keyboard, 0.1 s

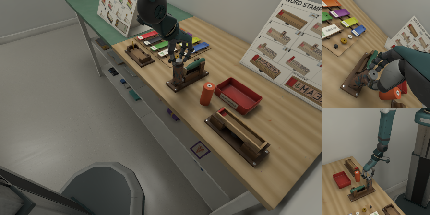R 62 371 530, 0 100 0, 83 0 55, 29, tips 11 24 124, 29 66 125, 7 71 126. Base. Camera 502, -1 78 63, 100 1 0

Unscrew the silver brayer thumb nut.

> x1 thumb 1 2 0 index -2 -1 0 middle 0 -2 0
